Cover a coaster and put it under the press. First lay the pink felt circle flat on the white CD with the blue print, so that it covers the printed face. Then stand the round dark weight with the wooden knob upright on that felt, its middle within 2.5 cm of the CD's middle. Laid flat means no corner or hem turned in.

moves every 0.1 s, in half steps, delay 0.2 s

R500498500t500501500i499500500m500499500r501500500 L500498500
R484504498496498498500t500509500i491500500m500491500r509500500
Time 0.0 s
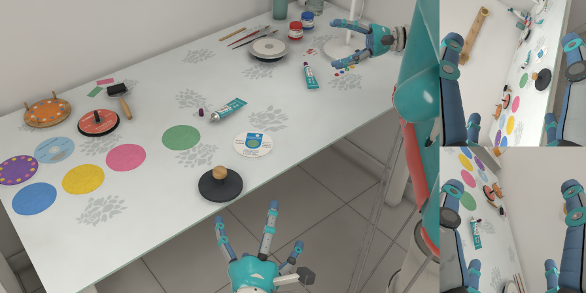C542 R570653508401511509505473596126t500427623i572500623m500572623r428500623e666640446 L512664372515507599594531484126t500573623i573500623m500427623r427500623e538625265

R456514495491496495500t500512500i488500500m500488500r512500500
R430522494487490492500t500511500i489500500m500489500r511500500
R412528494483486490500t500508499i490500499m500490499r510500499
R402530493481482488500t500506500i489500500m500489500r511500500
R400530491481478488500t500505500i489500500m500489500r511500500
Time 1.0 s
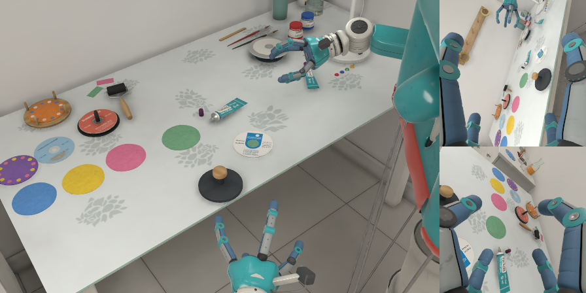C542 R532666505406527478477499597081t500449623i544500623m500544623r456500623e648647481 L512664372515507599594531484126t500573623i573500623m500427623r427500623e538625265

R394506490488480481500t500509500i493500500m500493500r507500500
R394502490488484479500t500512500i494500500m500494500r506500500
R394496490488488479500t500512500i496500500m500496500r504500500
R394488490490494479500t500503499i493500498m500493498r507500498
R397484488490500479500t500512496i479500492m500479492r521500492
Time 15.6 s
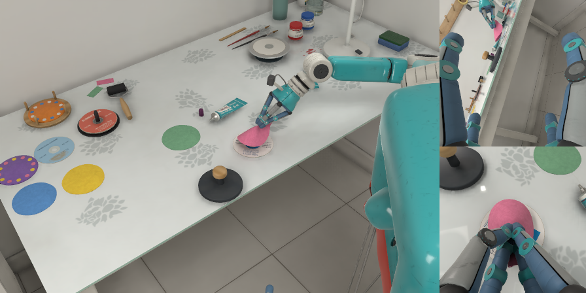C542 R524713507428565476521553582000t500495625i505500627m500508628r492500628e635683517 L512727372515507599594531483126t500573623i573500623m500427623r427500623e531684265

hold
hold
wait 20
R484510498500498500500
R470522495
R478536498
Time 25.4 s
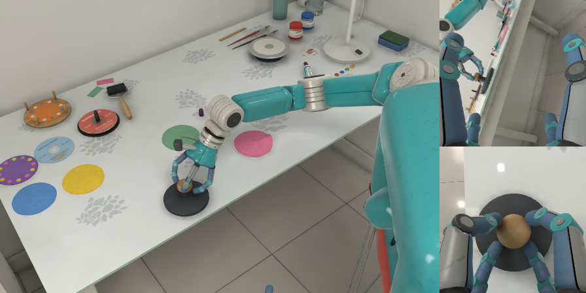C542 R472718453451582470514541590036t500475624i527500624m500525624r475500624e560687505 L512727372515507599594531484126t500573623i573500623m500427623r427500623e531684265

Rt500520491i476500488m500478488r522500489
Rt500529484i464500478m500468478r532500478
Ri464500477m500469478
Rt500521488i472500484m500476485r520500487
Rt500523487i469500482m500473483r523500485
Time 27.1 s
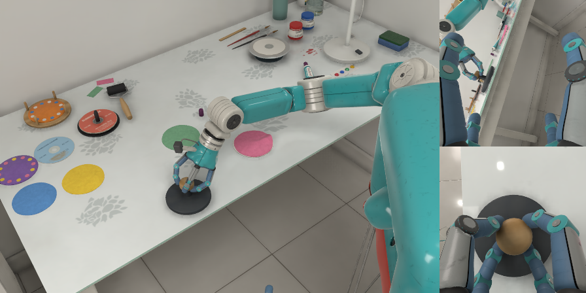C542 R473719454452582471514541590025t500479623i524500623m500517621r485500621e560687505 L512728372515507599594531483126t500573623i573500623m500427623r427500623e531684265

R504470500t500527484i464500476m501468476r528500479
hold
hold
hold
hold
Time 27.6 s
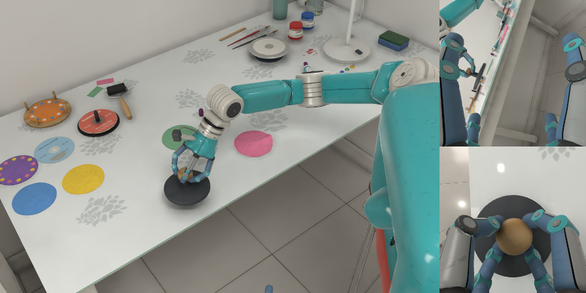C542 R472710454451582470514541590025t500479623i524500623m500517621r484500621e558684506 L512728372515507599594531483126t500573623i573500623m500427623r427500623e531684265

R504490498
hold
R504490498
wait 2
R517478514500504502500
R533466530500508502500
R549466546502512500500
R560474553502514500500
R562480559500512500500i464501475m501468476r528501479
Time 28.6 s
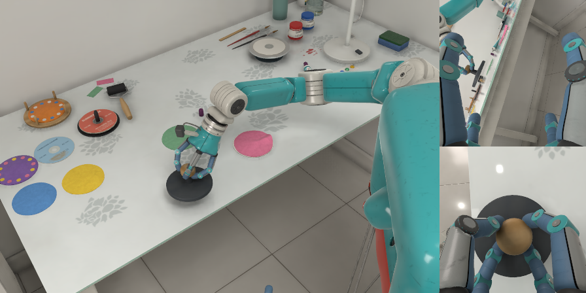C542 R476707458449581472517541589025t500479623i524500623m500517621r484500621e564683511 L512728372515507599594531483126t500573623i573500623m500427623r427500623e531684265

R564484561500512500500e571482546
R564486561500512500500e574478542
R564488559500510500500e578476539
R562490559500510500500i464501475m501468476r528501479e583474535
R564492561500512500500i464501475m501468476r528501479e583472529
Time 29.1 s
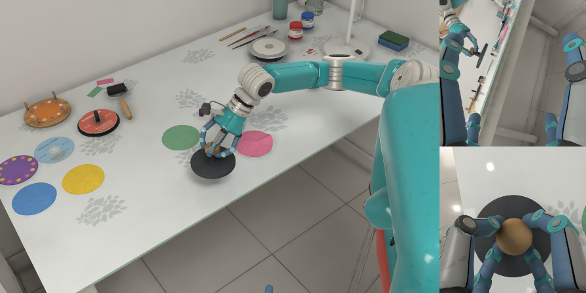C542 R493704474447582478528541587025t500479623i523500623m500517621r484500621e583679522 L512727372515507599594531483126t500573623i573500623m500427623r427500623e531684265

R564492561500512500500i464501475m501468476r528501479e586468526
R562492559500512500500i464501475m501468476r528501479e586466520
R562494559502512502500i464501475m501468476r528501479e585460514
R562496561502512502500i464501475m501468476r528501479e586464508
R560500559500512500500i464501475m501468476r528501479e580472501
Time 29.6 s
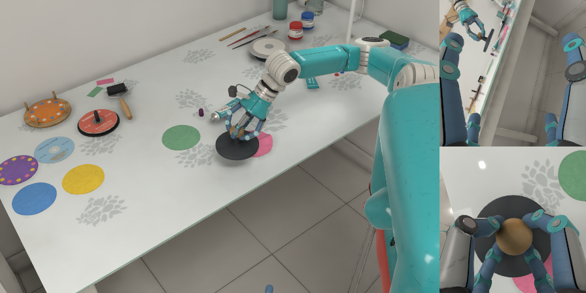C542 R507705489445582483536541584025t500479623i523500623m500517621r484500621e602673527 L512727372515507599594531483126t500573623i573500623m500427623r427500623e531684265

R554502554500512500500i464501475m501468476r528501479e569482494
R543508543502510500500i464501475m501468476r528501479e557492492
R531508528502508502500i464501475m502468476r528501479e539502490
R515502514500506502500i464501475m502468476r528502479e519502494
R506494505i464501475m502468476r528502479
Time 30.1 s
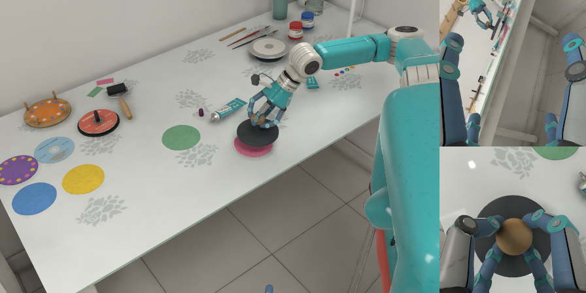C542 R522708504444582490544540580025t500479623i523500623m500517621r484500621e622667527 L512727372515507599594531483126t500573623i573500623m500427623r427500623e531684265

Ri464502475m502468476r528502479
Ri464502475m502468476r528502479
R500492498t500526484i464502475m502468476r528502479
R482498496i464502475m502468476r528502479
R466506494500498498500i464502475m502468476r528502479
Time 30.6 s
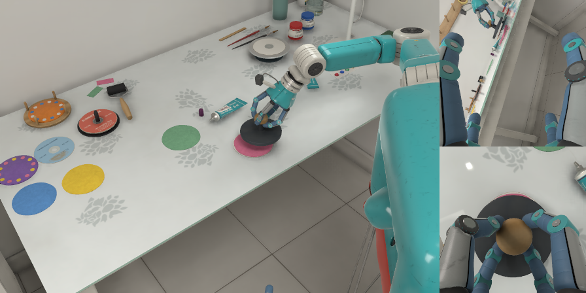C542 R524709505443582491546541579025t500479623i523500623m500517621r484500621e625667526 L512728372515507599594531483126t500573623i573500623m500427623r427500623e531684265

R472514495t500527484i464502475m502467476r528502479
R488520497i463502474m502467475r529502479
R500518498i463502474m502467475r529502478
R502512500i463502474m502467475r529502479
R504508500i463502474m502467475r529502479
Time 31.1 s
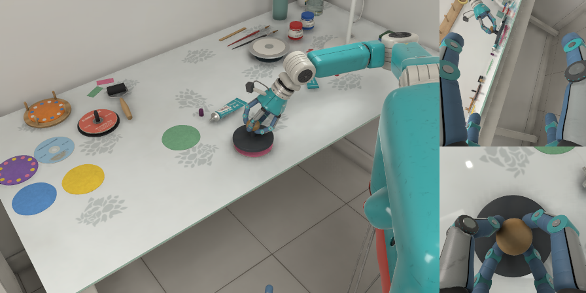C542 R518715505444582491546540579025t500479623i523500623m500517621r484500621e618671527 L512727372515507599594531483126t500573623i573500623m500427623r427500623e531684265

R504504498i463502474m502467475r529502479
R504500498i464502474m502467475r528502479
Ri464502475m502468476r529502479
Ri464502475m502468476r528502479
Ri464502475m502468476r528502479
R502500498t500521489i471502483m502474484r523502485
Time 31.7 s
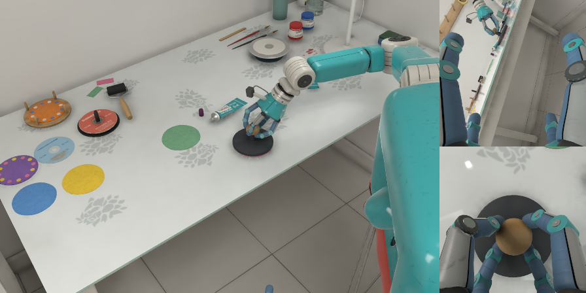C542 R518718505444582491546540579025t500479623i523500622m500517621r484500621e618673526 L512727372515507599594531483126t500573623i573500623m500427623r427500623e531684265

R504498498t500507497i489501496m501490496r508501496
R506496501t500499500i501500500m500501500r499500500
R506494501t500498500i502500500m500502500r498500500
R504490500t500498500i502500500m500503500r497500500
R502482500t500497500i503500500m500504500r497500500
R502470498t500488499i511500499m500515500r484500500
R502448498t500480500i519500500m500526500r473500500
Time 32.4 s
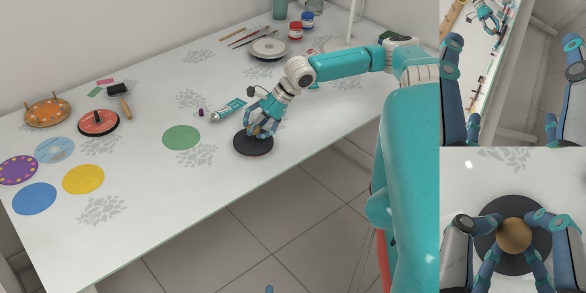C542 R518718505444582491546540579031t500475623i526500623m500520622r481500622e619673526 L512727372515507599594531484126t500573623i573500623m500427623r427500623e531684265

R504428500500500502500t500481500i518500500m500529498r470500498
R514418502499500512500i512500500m500518499r483500500
R526410503495500526500m500505500r495500500
R542412505494500532500m500498501r502500501
R547422507495500530500m500497501
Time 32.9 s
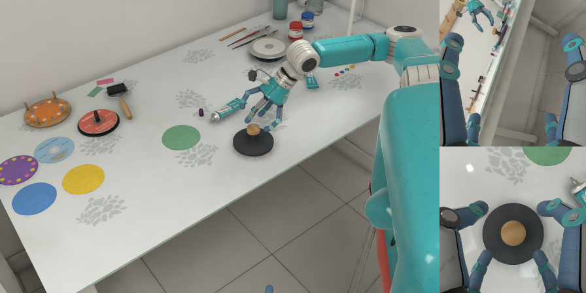C542 R519703505440580491544542579081t500455623i545500623m500549622r451500622e621666527 L512728372515507599594531483126t500573623i573500623m500427623r427500623e531684265

R532452506498500518500
hold
R500496500500500502500m500499500
hold
hold
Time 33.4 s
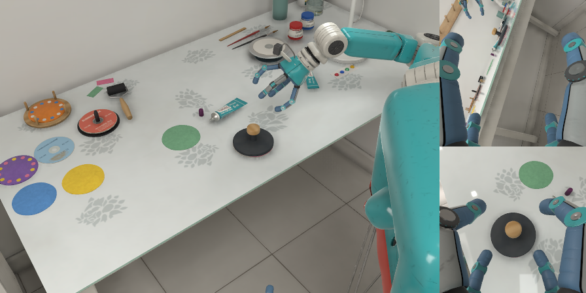C542 R527687506426566488535552578081t500453623i547500623m500547623r453500623e636670522 L512727372515507599594531483126t500573623i573500623m500427623r427500623e531684265

hold
hold
R500500502
hold
hold
hold
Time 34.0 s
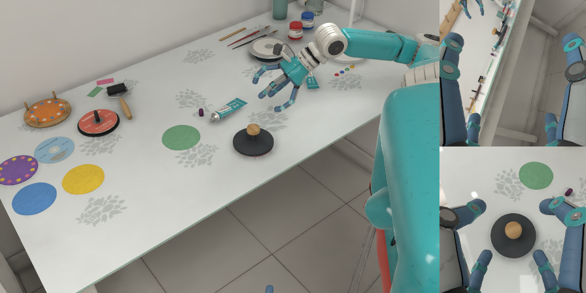C542 R527688506426566488535553577080t500453623i547500623m500547623r453500623e636671522 L512727372515507599594531484126t500573623i573500623m500427623r427500623e531684265

hold
hold
hold
hold
hold
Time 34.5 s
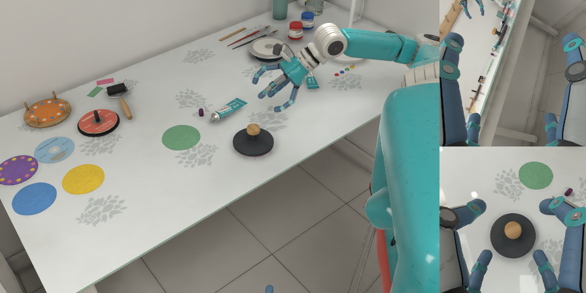C542 R527688506426566488535553577080t500453623i547500623m500547623r453500623e636671522 L512727372515507599594531484126t500573623i573500623m500427623r427500623e531684265

hold
hold
hold
hold
hold
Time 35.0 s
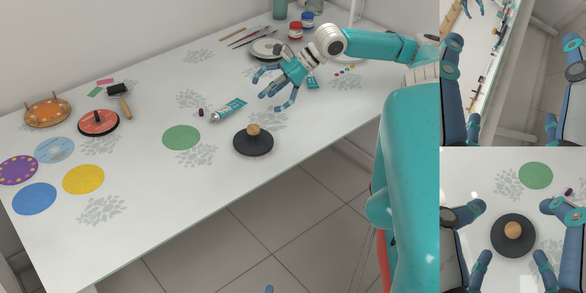C542 R527688506426566488535553577080t500453623i547500623m500547623r453500623e636671522 L512727372515507599594531484126t500573623i573500623m500427623r427500623e531684265

done
